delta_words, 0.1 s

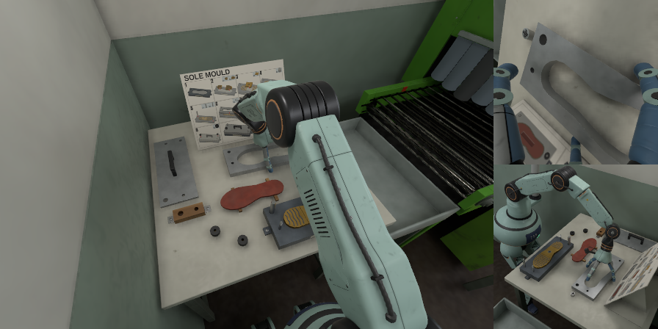R 113 647 626, 45 88 13, -85 47 -24, 142, tips 0 -95 139, 83 47 139, -82 47 139. Base. Head -19 50. Camera 1526, 0 76 65, 100 0 0

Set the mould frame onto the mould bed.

R up 1 tipaway 0t500511507i488494508m511494508 B500500500
